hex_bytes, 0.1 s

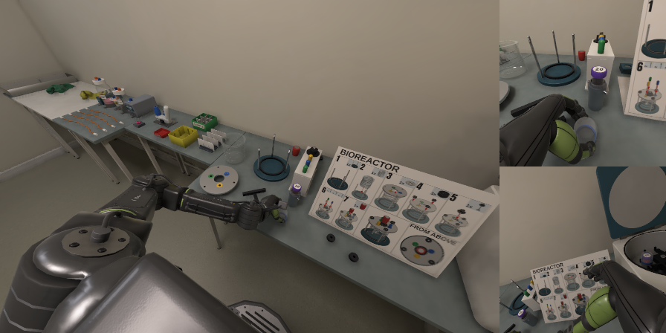R 464 292 111, -52 58 63, 77 1 63, 96, tips 15 -12 123, 21 106 124, 4 106 125, -13 107 122, -28 104 102. L 126 598 353, 57 82 -3, -5 0 -100, 38, tips 15 -19 124, 24 -72 125, 6 -73 125, -9 -41 64, -21 -39 58. Base. Head 30 44. Camera 1432, 0 69 72, 100 0 0

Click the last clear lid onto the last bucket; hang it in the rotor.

800800800800800800000800800800800800800800800800800800800800800800800800800800800800C3A8008008008018178018018157FF8007FF7EB8017EC7EA800800800800800
